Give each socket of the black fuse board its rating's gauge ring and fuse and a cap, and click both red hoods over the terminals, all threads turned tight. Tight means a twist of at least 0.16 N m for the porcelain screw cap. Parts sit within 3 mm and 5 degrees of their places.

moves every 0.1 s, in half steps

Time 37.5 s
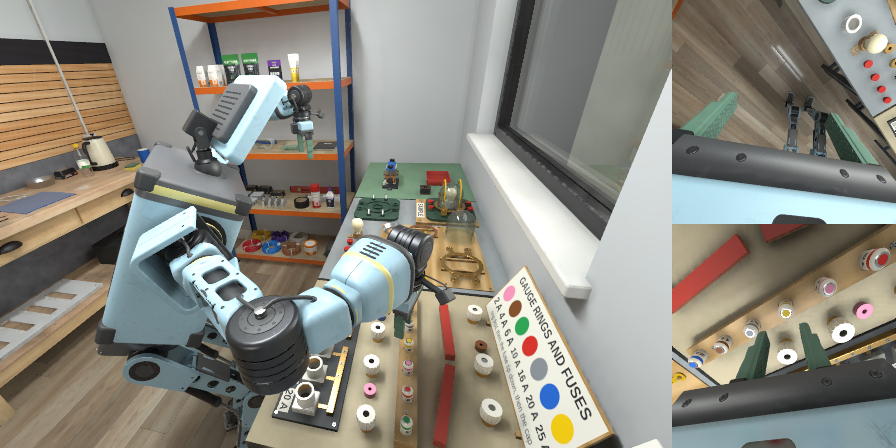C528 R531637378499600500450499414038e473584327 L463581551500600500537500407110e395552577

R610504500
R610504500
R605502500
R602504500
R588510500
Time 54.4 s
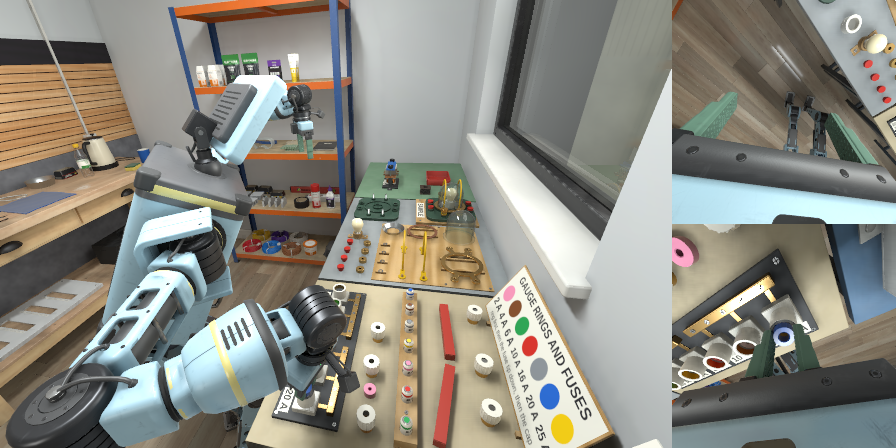C528 R475641347480597511450499414024e417592306 L463581551500600500537500407110e395552577

R500506500489500483500
R497508500485500476500
R499508501487500474500
R499504501492500483500
hold
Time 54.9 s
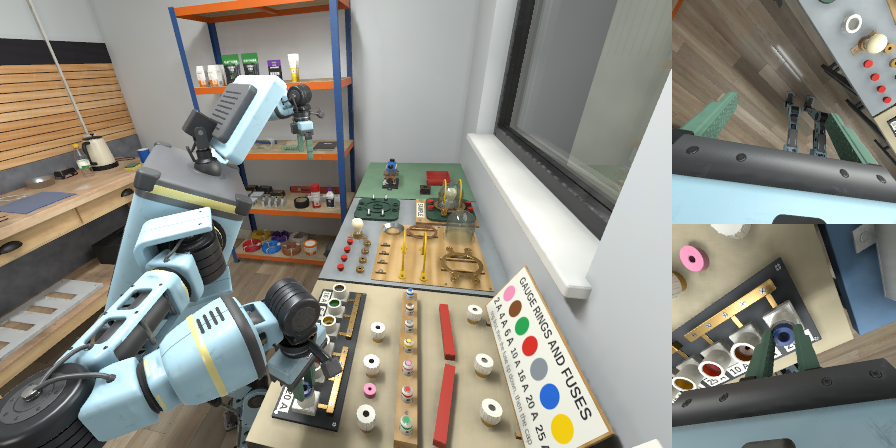C528 R475643347498600501450500414024e410592307 L463581551500600500537500407110e395552577

R500500500
hold
R500500500500500500510
R500500500500500500508
hold
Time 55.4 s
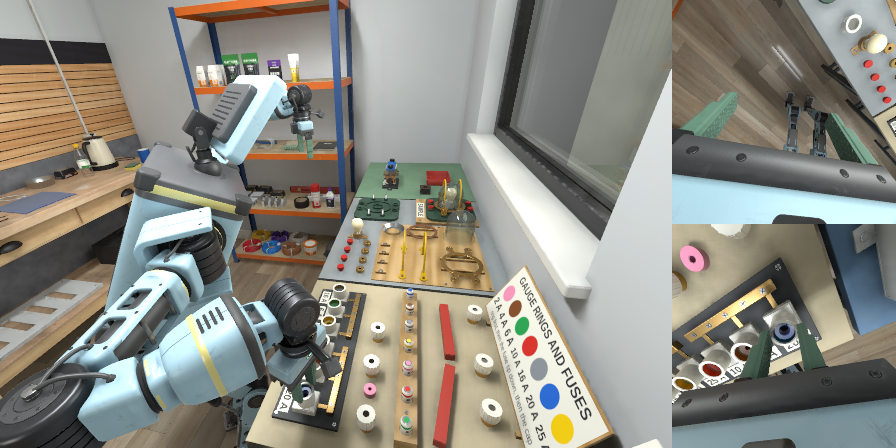C528 R475643347498600501450500414032e410592307 L463581551500600500537500407110e395552577

hold
hold
hold
R501488501e506506500
R507476504499500501503e518504499
R529468519e548500496
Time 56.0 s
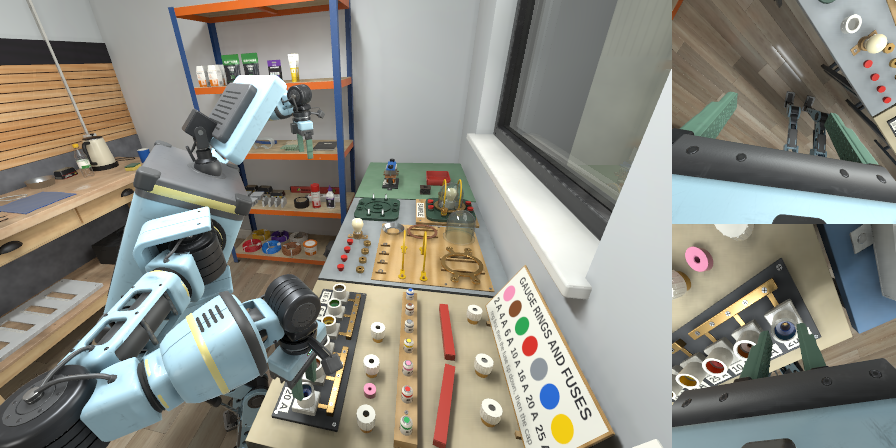C528 R475641347498600501450500414032e411593307 L463581551500600500537500407110e395552577

R551466537500500500500e579498497
R571474549
R579488555
R582492558
R582494558499500499500
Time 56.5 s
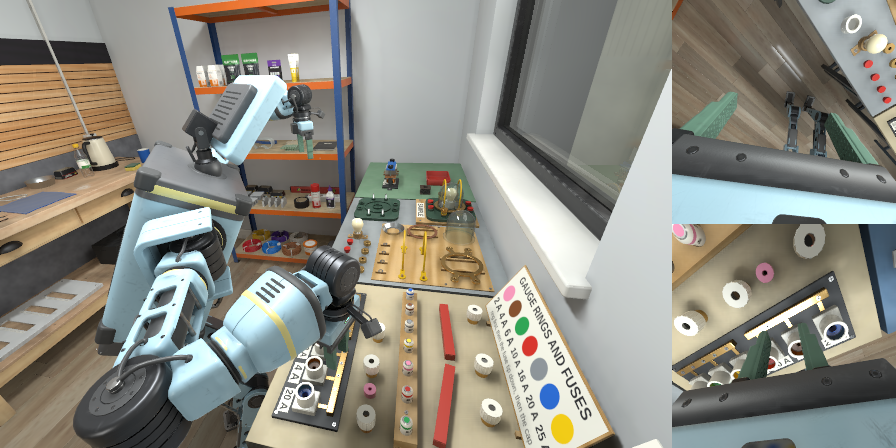C528 R494635360497600500450499414035e438591309 L463581551500600500537500407110e395552577

R583494556
R582494555500500497500
R580494556
R582494558
R583494556e583496553
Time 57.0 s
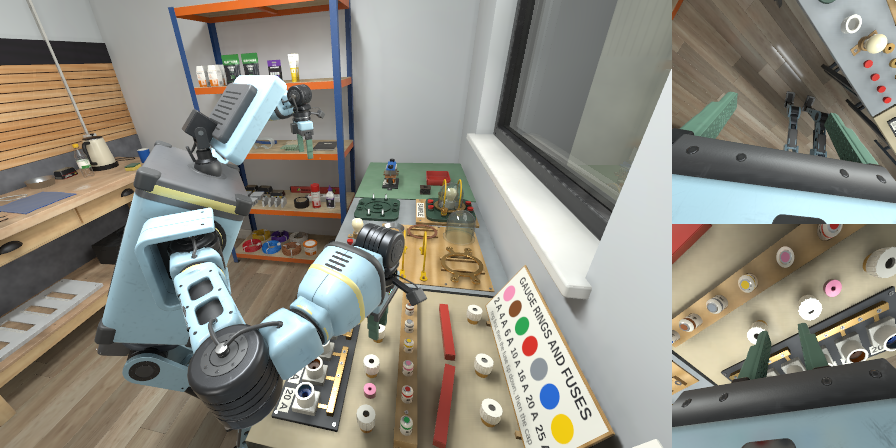C528 R516633375498600500449499414035e464590320 L463581551500600500537500407110e395552577

R582496555e575490556
R575506550
R564518544
R540526528500500497500
R519526512
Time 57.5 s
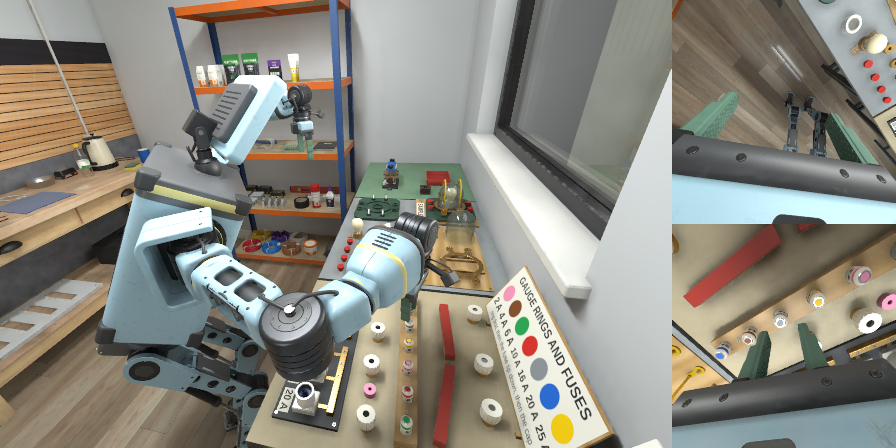C528 R533635387499600500449499414035e480590333 L463581551500600500537500407110e395552577

R504518502
hold
hold
hold
R500514500
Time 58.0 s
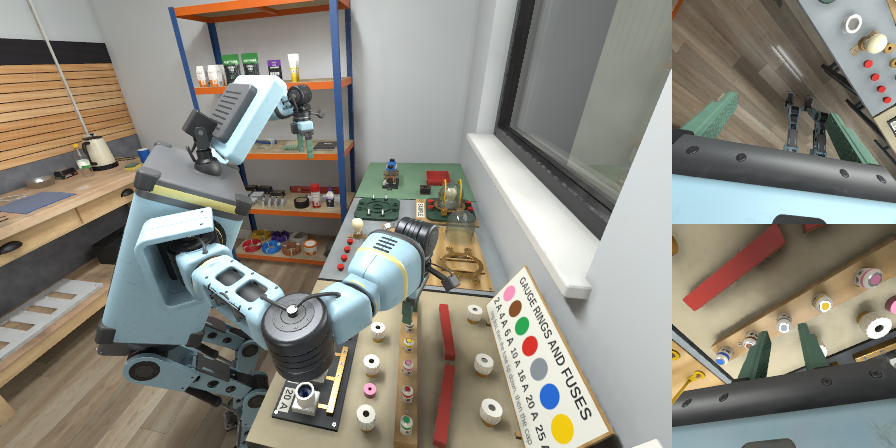C528 R534638388500600500449500414035e480590333 L463581551500600500537500407110e395552577

R500526500
R499532499
R500530500
R500524500
R500518500
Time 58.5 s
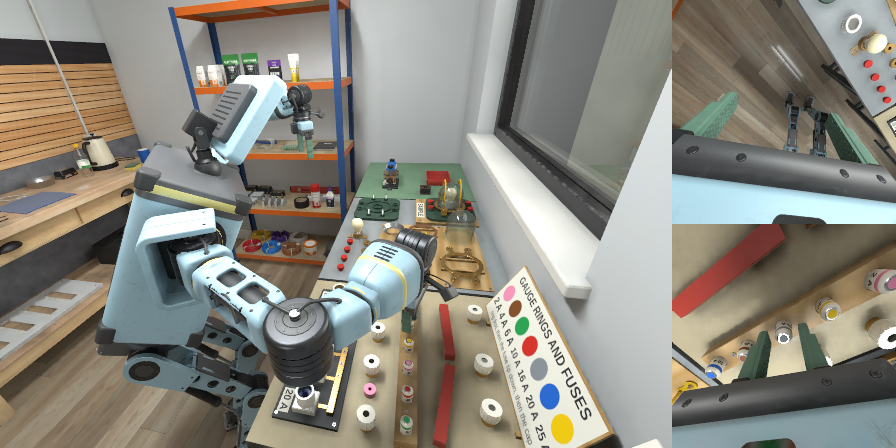C528 R534646388500600500449500414035e480592333 L463581551500600500537500407110e395552577

hold
R500502500
R500500500500500500465
hold
hold
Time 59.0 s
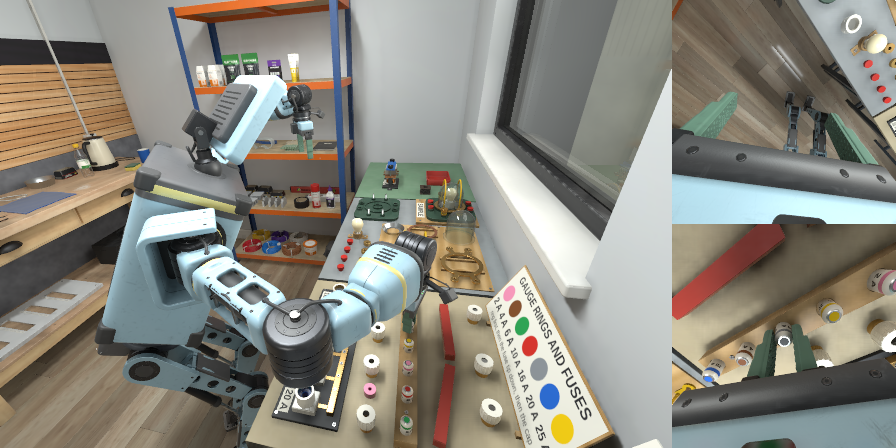C528 R534647388500600500449500414021e480593333 L463581551500600500537500407110e395552577

hold
hold
hold
R500484500
R499468501
R493448507
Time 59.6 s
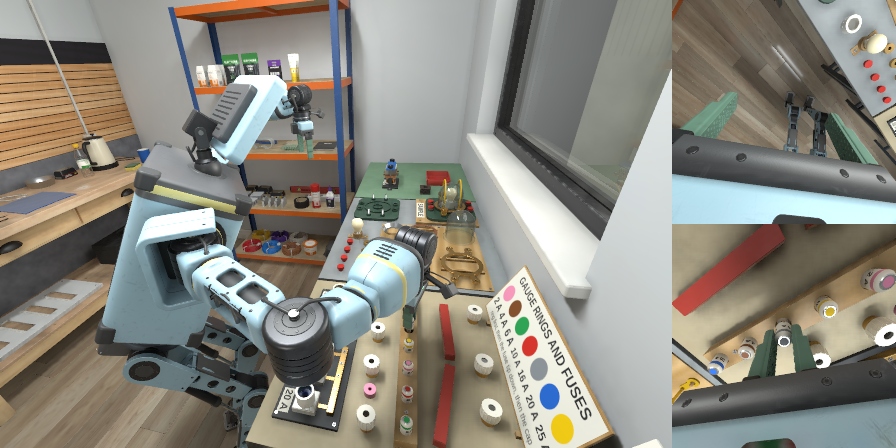C528 R534642388500600500449500414019e480592333 L463581551500600500537500407110e395552577

R481438515
R458444534
R438460553
R423476564499500501500e507486507
R419484568
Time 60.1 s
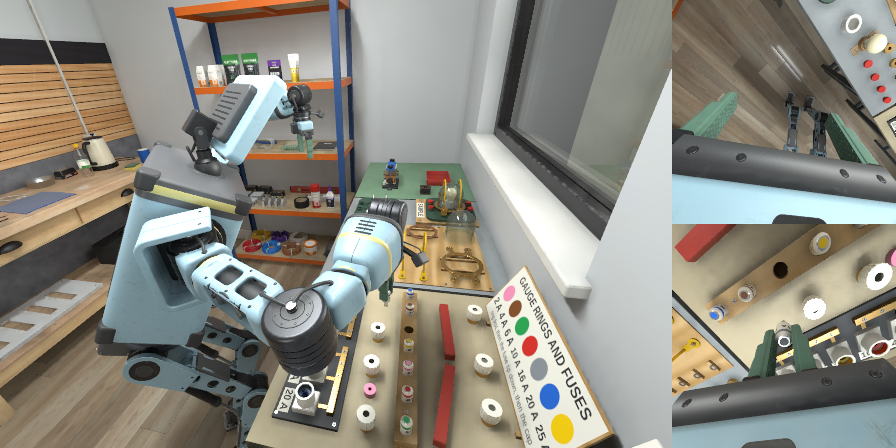C528 R519631400500600499449499414019e481588334 L463581551500600500537500407110e395552577

R417490570
R417492570
R416492568
R417496567e527486538
R432514556
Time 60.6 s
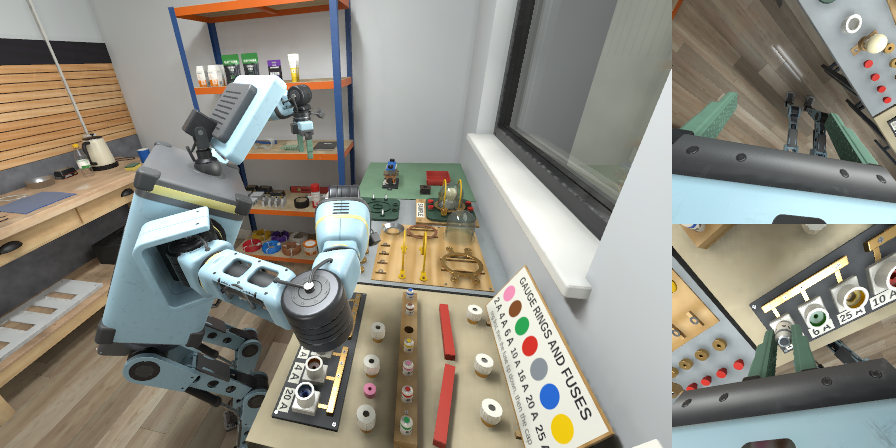C528 R497629418500600499449499414019e487586342 L463581551500600500537500407110e395552577

R452530542
R472538523
R491534508
R500522500
hold
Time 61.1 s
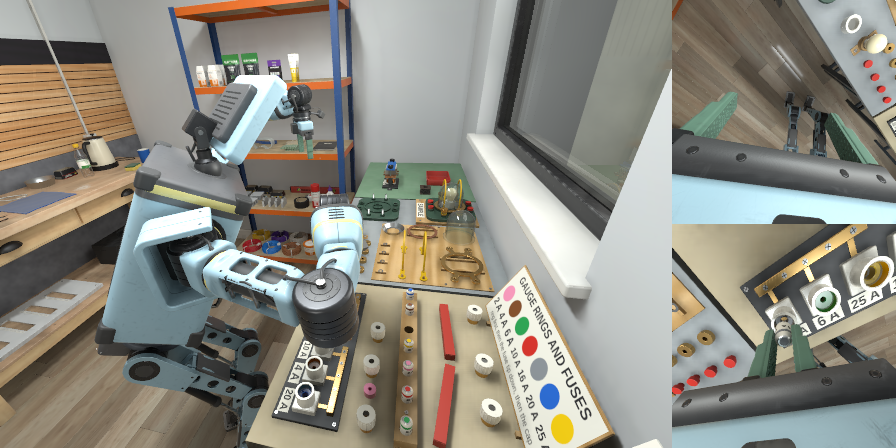C528 R492637423499600499449499414019e490589346 L463581551500600500537500407110e395552577

R500500500
hold
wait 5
R500504500499500501500
R500508500
R500514500
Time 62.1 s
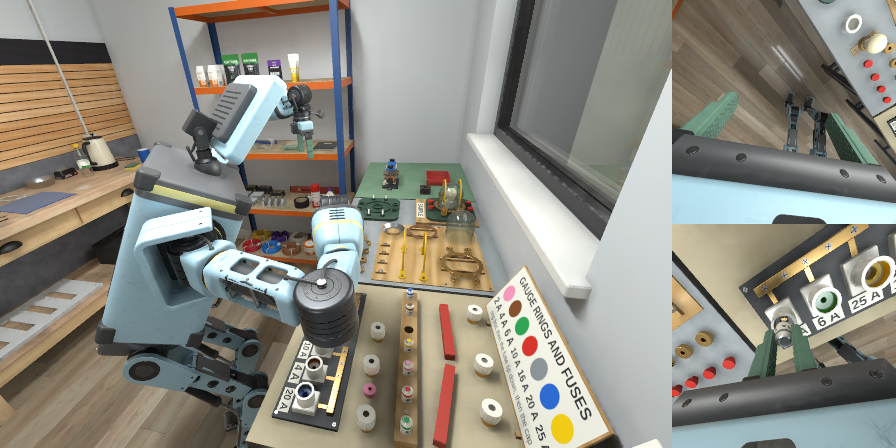C528 R492637423499600498449498414019e490589346 L463581551500600500537500407110e395552577

R500518500
R500522500
R500524500
R500528500
R500530500
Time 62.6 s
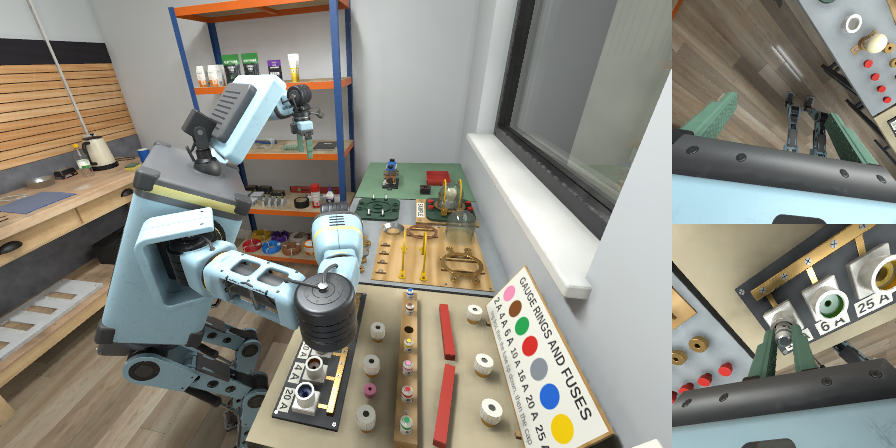C528 R492642423499600498449498414019e490591346 L463581551500600500537500407110e395552577

hold
hold
hold
R500510500
R500502500
R500500500
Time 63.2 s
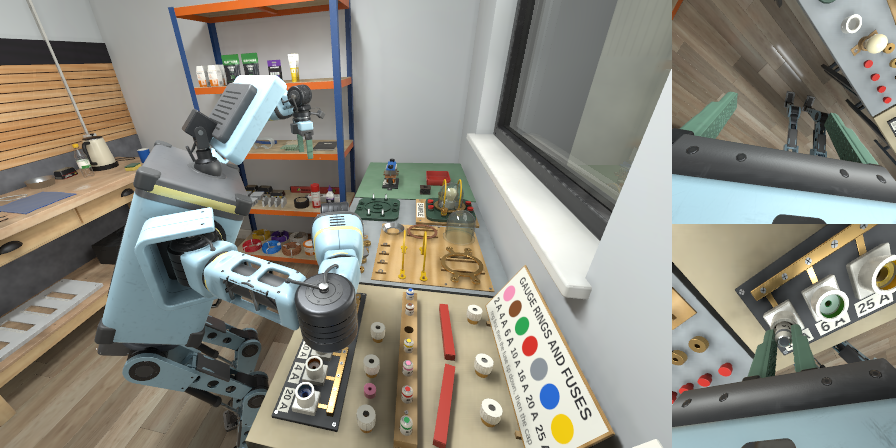C528 R492642423499600498449498414019e490591346 L463581551500600500537500407110e395552577

R500500500500498500511
hold
R500500500500500500500
hold
hold
hold
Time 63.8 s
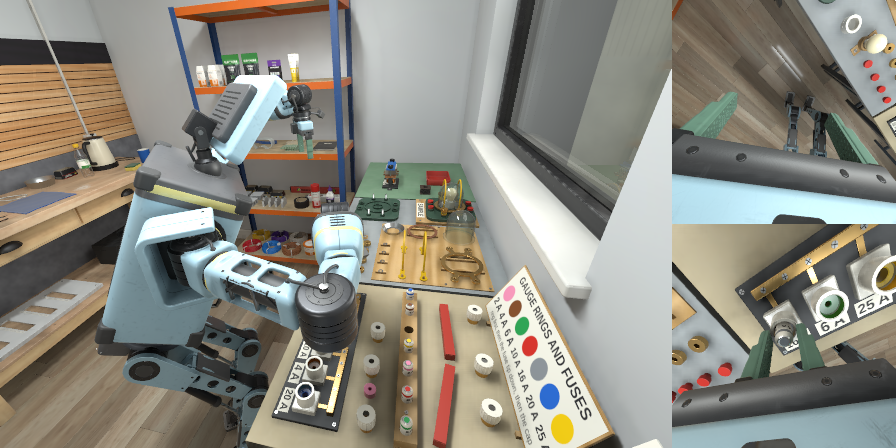C528 R492642423499600498450498414030e490591346 L463581551500600500537500407110e395552577

R500484500
R501468499500500500504
R505454490
R509452472
R517462442
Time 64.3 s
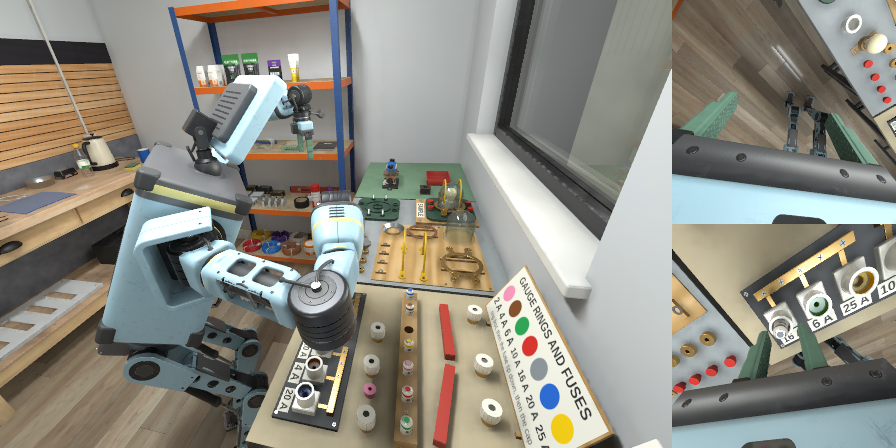C528 R494632419499600498450498413034e488588344 L463581551500600500537500407110e395552577

R527480414e446490428
R531492399
R533498398
R533502398
R533502398
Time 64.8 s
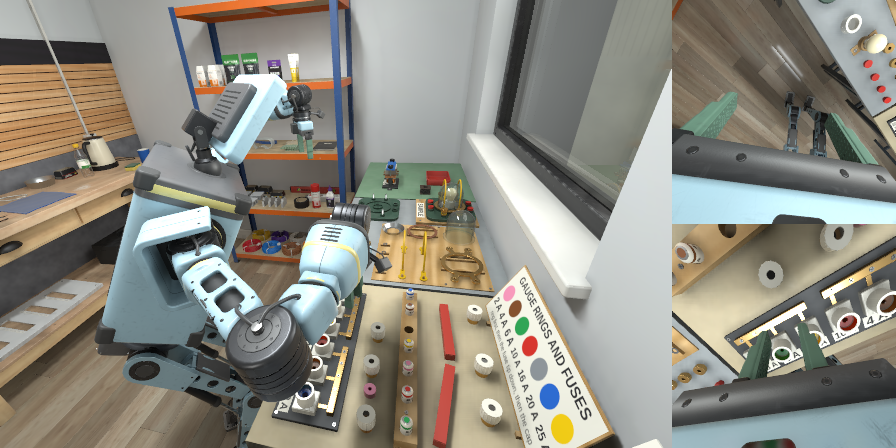C528 R502631392498600499450498414034e471588325 L463581551500600500537500407110e395552577

R533502398
R533500398
R533502398501500499500
R533502395
R531502396
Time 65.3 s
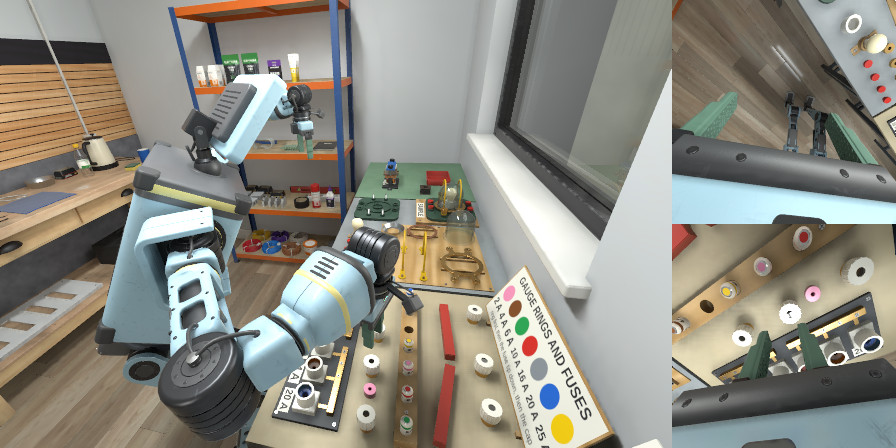C528 R511631364499600500450499414034e455589315 L463581551500600500537500407110e395552577

R533500398
R534500399e476506487
R533504400e483506491
R530514403e486504494
R527522414e490502495
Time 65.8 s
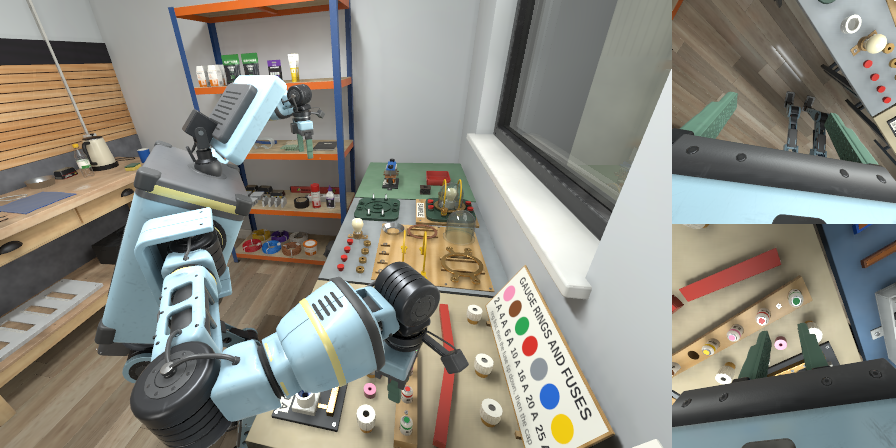C528 R519632340499600500450500414034e448590312 L463581551501600500537500407110e395552577

R519530444
R509530475
R503520492
hold
hold
hold
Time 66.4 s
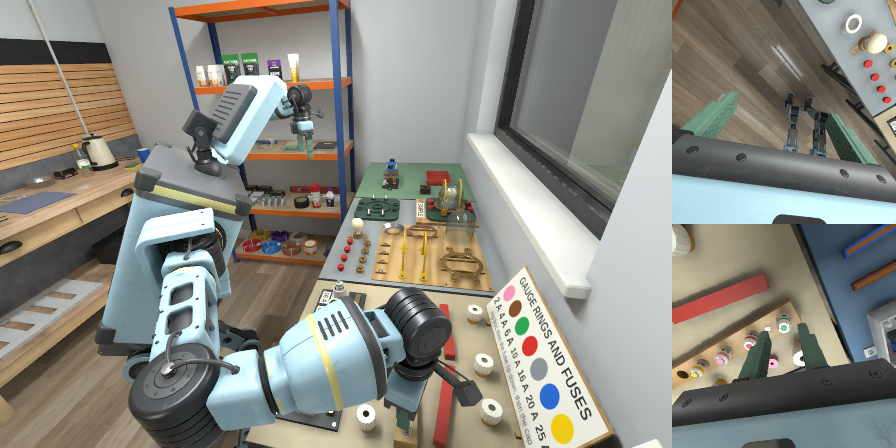C528 R521638332499600500450499414034e448590311 L463581551500600500537500407110e395552577

R501512501
R500526500
R499532499
R500530500
R500524500
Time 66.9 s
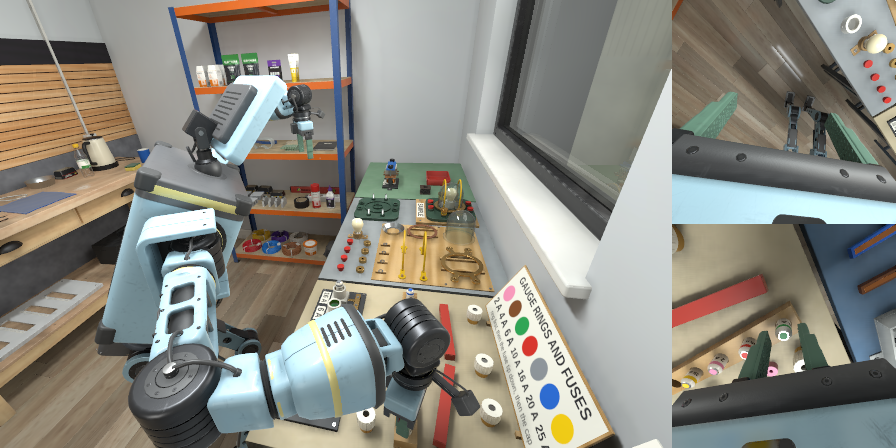C528 R521643332499600500450499414034e447591311 L463581551500600500537500407110e395552576

R500518500
R500510500
hold
hold
R499500501500500500466
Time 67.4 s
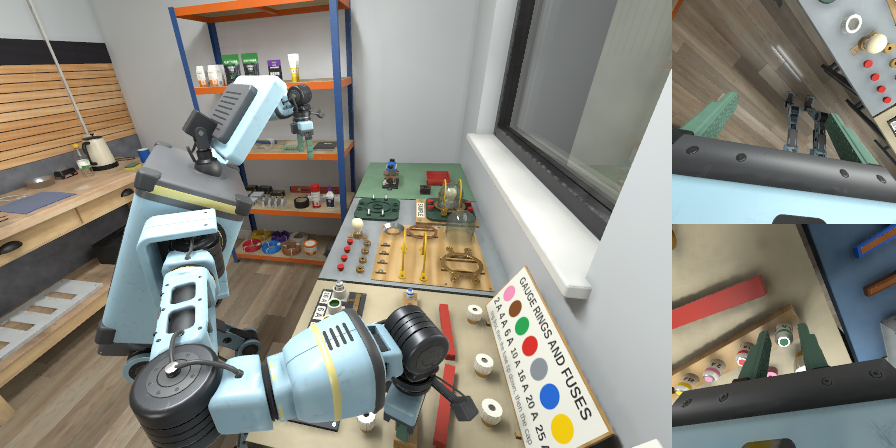C528 R521647332499600500450499414034e447591311 L463581551500600500537500407110e395552576

hold
R500500500
hold
hold
hold
R500486500
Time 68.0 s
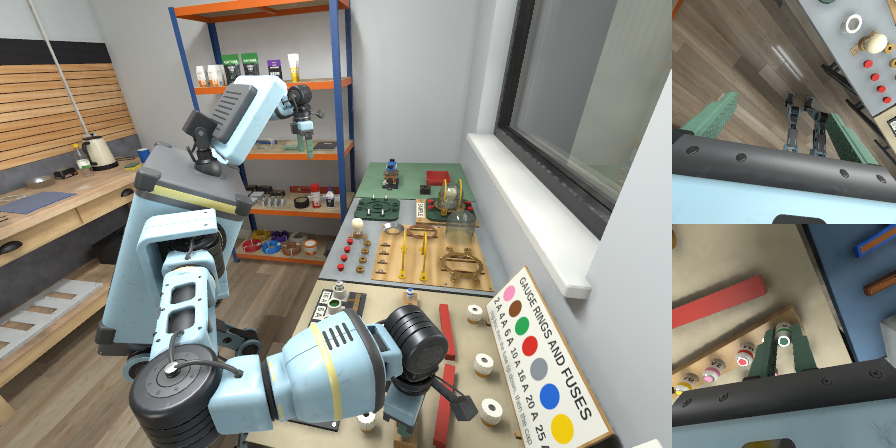C528 R521646332499600500450499414019e447591311 L463581551500600500537500407110e395552577

R500470500
R497454506
R492446515
R482452542
R471464571
